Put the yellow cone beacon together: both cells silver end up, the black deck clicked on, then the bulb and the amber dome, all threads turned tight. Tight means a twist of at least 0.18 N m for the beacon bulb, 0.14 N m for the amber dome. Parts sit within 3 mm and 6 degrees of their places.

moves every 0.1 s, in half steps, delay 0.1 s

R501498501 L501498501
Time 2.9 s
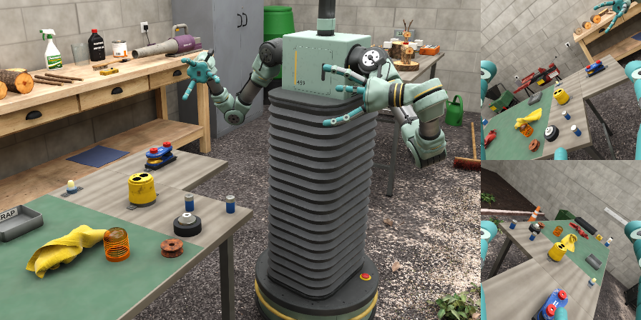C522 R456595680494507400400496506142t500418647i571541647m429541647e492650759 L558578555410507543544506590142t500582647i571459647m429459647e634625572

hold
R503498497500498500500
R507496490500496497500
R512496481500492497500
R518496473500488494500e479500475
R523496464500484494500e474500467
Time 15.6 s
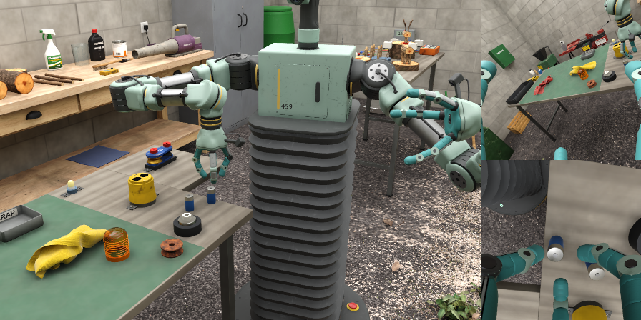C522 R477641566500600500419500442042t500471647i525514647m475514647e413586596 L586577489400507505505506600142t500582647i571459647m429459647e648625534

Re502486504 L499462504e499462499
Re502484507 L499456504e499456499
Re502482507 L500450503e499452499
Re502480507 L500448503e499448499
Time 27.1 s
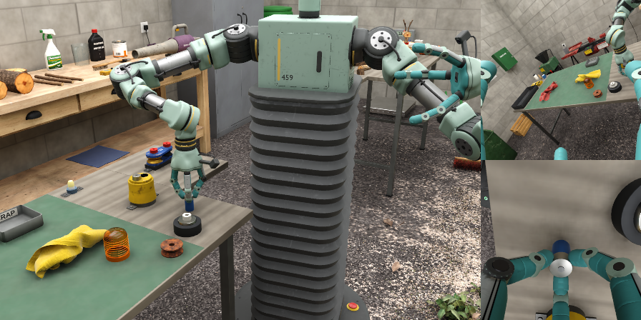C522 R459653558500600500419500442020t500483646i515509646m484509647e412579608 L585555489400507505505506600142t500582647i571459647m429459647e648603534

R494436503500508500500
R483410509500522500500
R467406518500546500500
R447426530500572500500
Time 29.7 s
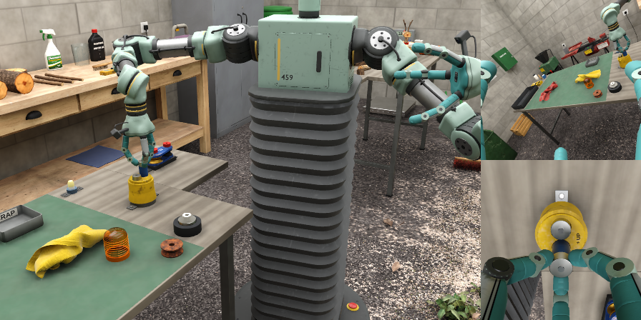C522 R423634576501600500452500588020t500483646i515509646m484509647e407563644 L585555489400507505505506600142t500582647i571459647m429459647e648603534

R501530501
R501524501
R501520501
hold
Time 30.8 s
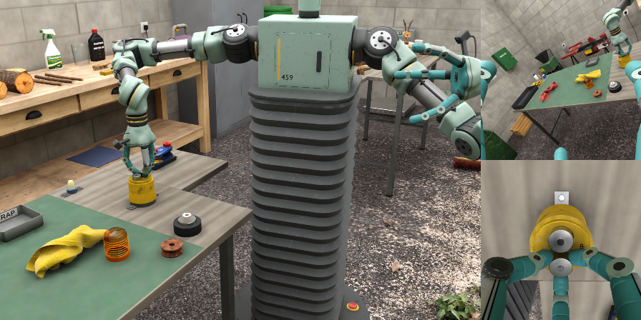C522 R423641576501600500452501588022t500481647i516509646m483510647e407565643 L585555489400507505505506600142t500582647i571459647m429459647e648603534

Rt500497500i503502500m497502500
Rt500496500i504502500m496502500
Rm497501500
Rt500498500
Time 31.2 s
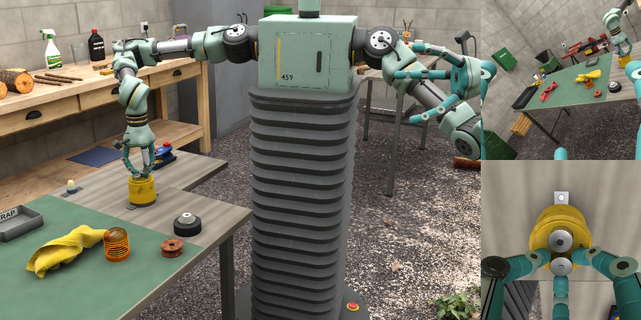C522 R423641576501600500452500588029t500478647i519511647m480512647e407565643 L585555489400507505505506600142t500582647i571459647m429459647e648603534

hold
hold
R503486500t500492500i507504500m494504500
R504466498t500484500i514508500m487508500
R519454480t500477500i520512500m480512500
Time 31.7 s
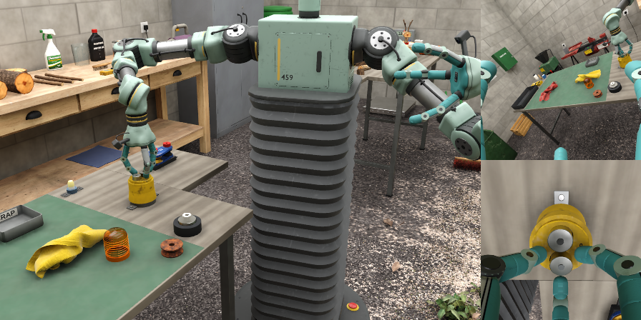C522 R423640576501600500452500588041t500471647i524514647m476514647e407565643 L585555489400507505505506600142t500582647i571459647m429459647e648603534

R541454454t500476500i522513500m478513500e495506444
R564472426
R576494407m492505499
R580514400500500503500
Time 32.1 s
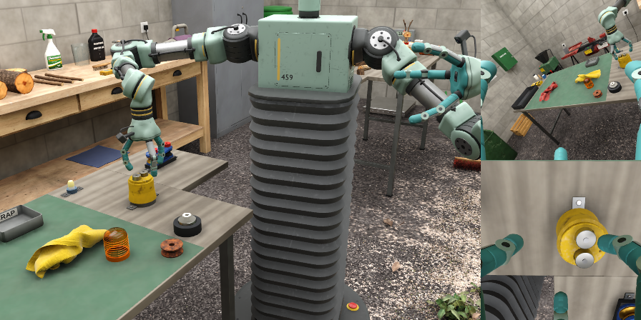C522 R430634567501600500452501588093t500445647i547527647m453527647e406565636 L585555489400507505505506600142t500582647i571459647m429459647e648603534

R583526400
R583528400
R583528403
R581530403
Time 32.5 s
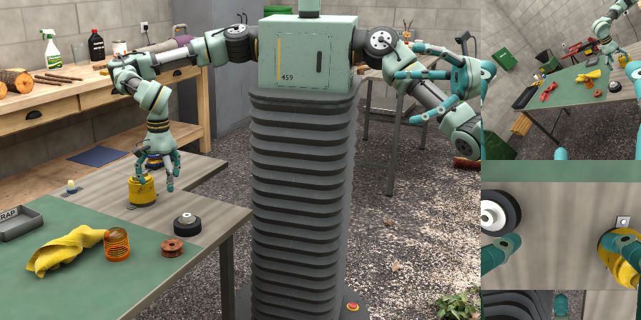C522 R444638549500600500452500588096t500444647i549528647m452528647e409573614 L585555489400507505505506600142t500582647i571459647m429459647e648603534

R578530406
R571526416
R557520433
R538512456
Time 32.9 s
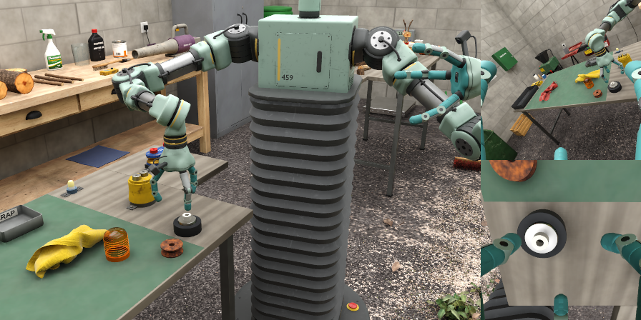C522 R457643533500600501452500588096t500444647i549528647m452528647e417579594 L586555489400507505505506600142t500582647i571459647m429459647e648603534

hold
R505500494
hold
hold
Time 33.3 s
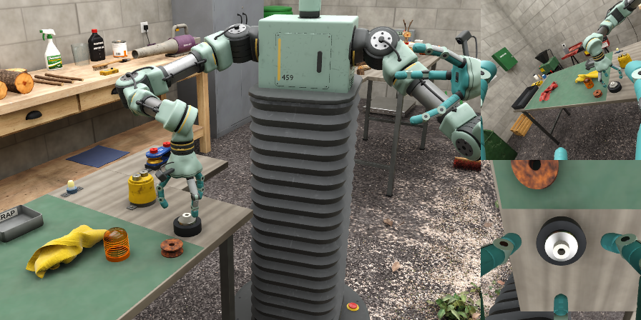C522 R460644529500600500452500588096t500444647i549528647m452528647e421581588 L586555489400507505505506600142t500582647i571459647m429459647e648603534

hold
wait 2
R497498503
hold
hold
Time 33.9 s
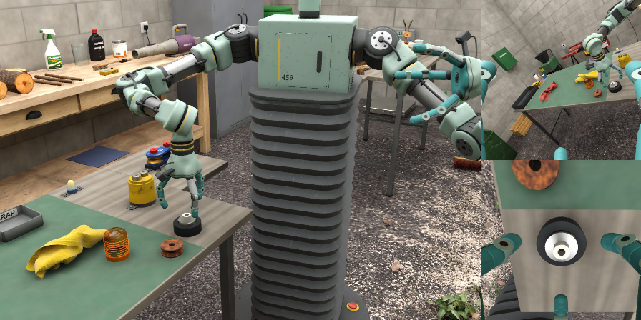C522 R460645529500600500452500588096t500444647i549528647m452528647e421581588 L586555489400507505505506600142t500582647i571459647m429459647e648603534

R497498503
hold
hold
R500520503t500504500i497498500m503498500
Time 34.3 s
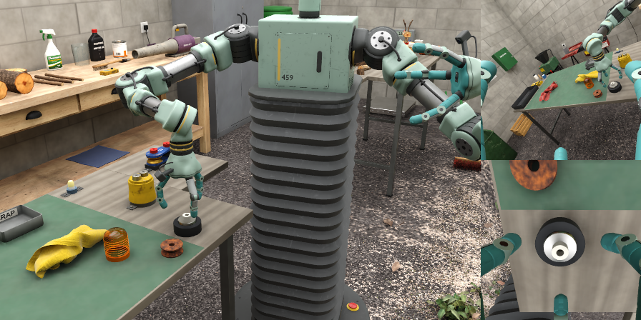C522 R460645529500600500452500588096t500444647i549528647m452528647e420581588 L586555489400507505505506600142t500582647i571459647m429459647e648603534

R502542504t500509500i490494500m511494500
R502562504t500503500i498498500m503498500
R500566506t500510499i488493499m512493499
R499556504t500498500i502501500m497502500
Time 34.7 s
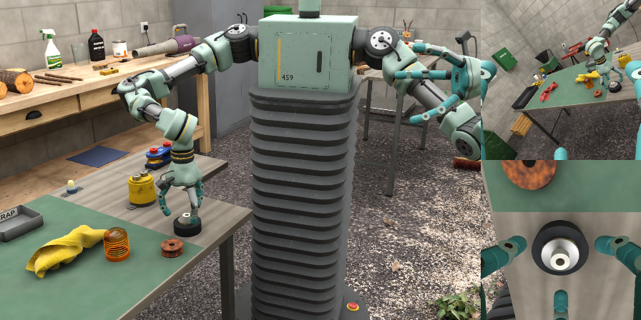C522 R460652529500600500452500588083t500450647i543525647m458524647e421584588 L586555489400507505505506600142t500582647i571459647m429459647e648603534

R500542503
R500524503
Ri503502500
hold
